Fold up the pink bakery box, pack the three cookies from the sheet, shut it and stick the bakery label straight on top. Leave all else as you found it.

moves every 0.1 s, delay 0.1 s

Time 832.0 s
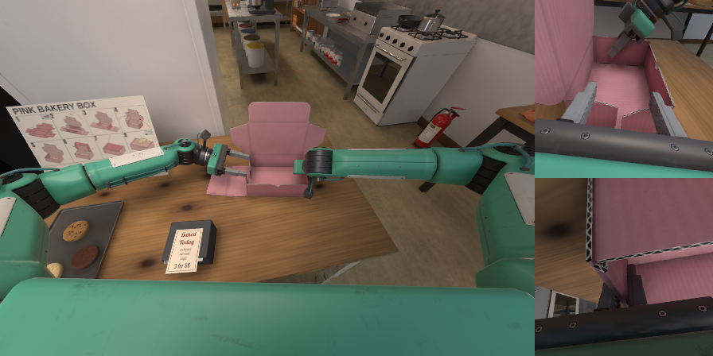C552 R536636366500581559400499502009e624572310 L479621358594533487482512402069e366577303

R501522500 L464508500523528524483
R501523500 L464509500524528524500
R501524500 L465511501524528524489
L465511502524529524500
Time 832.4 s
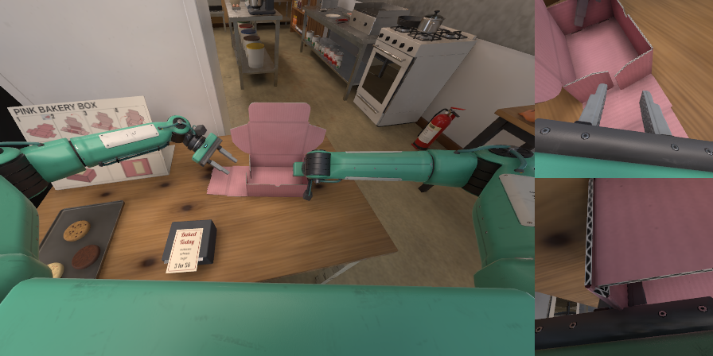C551 R536639366500582557400499502009e623573311 L464624359569567473441530425034e367565307

R501521501501500499503 L464510502523529524488
R501521501 L464509501523528525500
L465509500523528524489e500476500
Re496509501 L468510500522526522500
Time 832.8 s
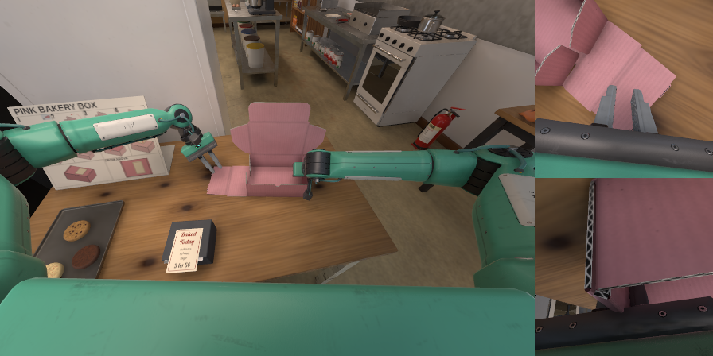C551 R536639365499584555400499501012e624573310 L449628359531593480409523465010e367556308

R502517502 L471512501519523520491
R502512503505501498497 L479516501513516514500
R502506503 L488521500507509508500
R501504503505501499497 L495521500504504504500
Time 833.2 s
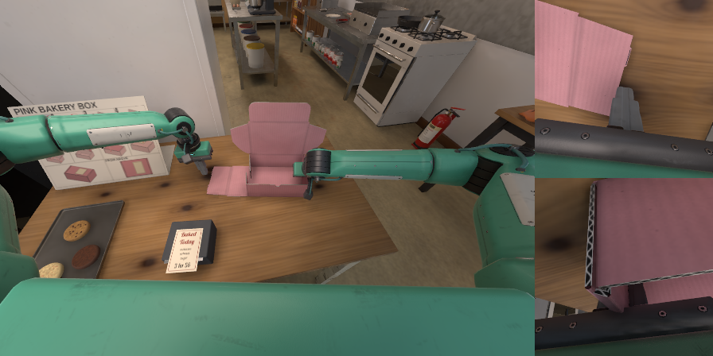C551 R536639365500584554400499501010e623572311 L438634359505600498400505496000e366553306

R501502503 L499516500
L500509499
hold
hold
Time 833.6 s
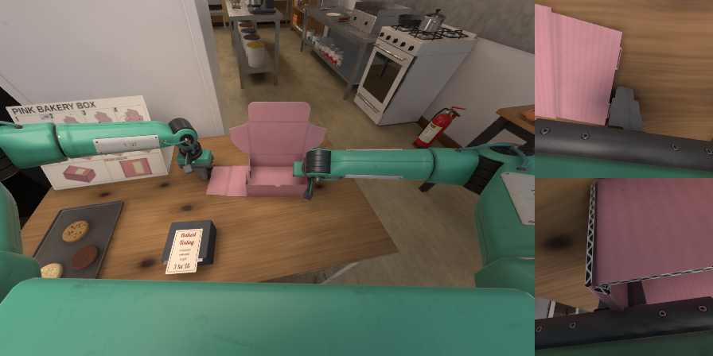C552 R536639365500584554400499501009e623572310 L438640359503600500400503499000e366555306

hold
R502503501
hold
L501501500
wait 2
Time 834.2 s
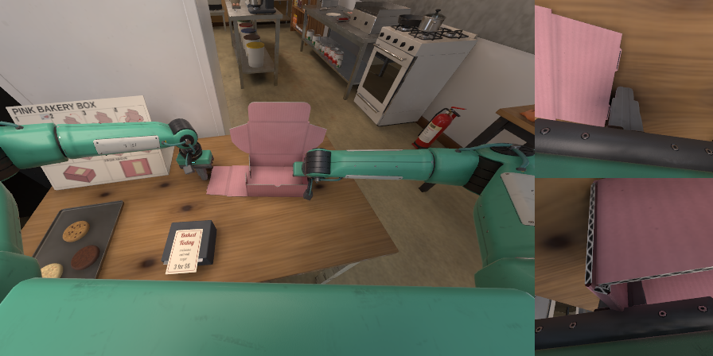C552 R536639365500584555400499501009e623572310 L438640359503600500400503499000e366555306

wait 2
R502502501504500499507
R501498502
R501496501
R501495502
